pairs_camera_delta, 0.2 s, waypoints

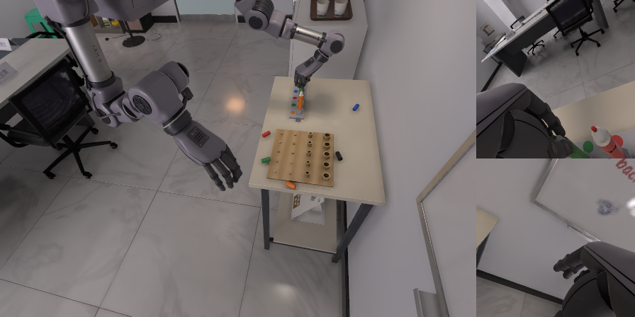R -54 20 630, 10 63 77, 87 33 -38, 96, tips 15 -12 123, 26 105 124, 5 106 125, -16 106 122, -40 102 103. L 297 -340 1173, 10 63 77, 99 -17 1, 2, tips 24 -40 124, 22 -63 126, 5 -50 122, -12 -43 56, -28 -40 51. Base. Camera 849, -10 -63 -77

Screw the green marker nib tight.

R: position x=+0 y=+0 z=+0 | L: position x=-1 y=-3 z=-3 rotation rx=-0.8 ry=-5.4 rz=-6.5 grip=+5 thumb thumb_x=-1 thumb_y=+4 thumb_z=-1 index index_x=+0 index_y=-3 index_z=-1 middle middle_x=+0 middle_y=-6 middle_z=+0 ring ring_x=+0 ring_y=+1 ring_z=+0 little little_x=+0 little_y=+0 little_z=+0 | base forward=+0 left=+0 turn_left=+0.0
